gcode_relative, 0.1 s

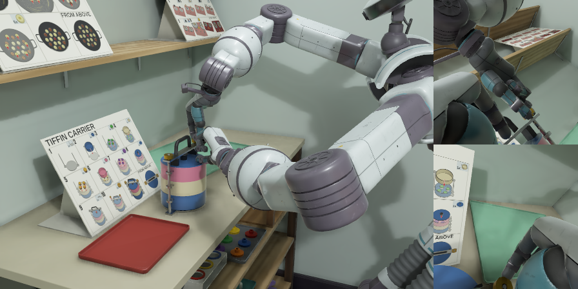R 703 -20 200, 1 2 -100, 57 -82 -1, 10, tips 19 36 153, 23 80 154, 9 54 81. L 663 79 180, 66 -51 -55, -32 48 -82, 2, tips 21 -42 153, 24 -75 155, 9 -54 93. Base. Camera 280 1416 635, 23 -93 -29, -97 -24 1

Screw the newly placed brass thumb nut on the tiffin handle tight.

T1 G91 G1 X-0.7 Y0.3 Z0.1 A0.0 B0.2 C-0.2 S10.9
T2 G91 G1 X0.0 Y0.0 Z0.0 A0.0 B0.0 C0.0 S17.6
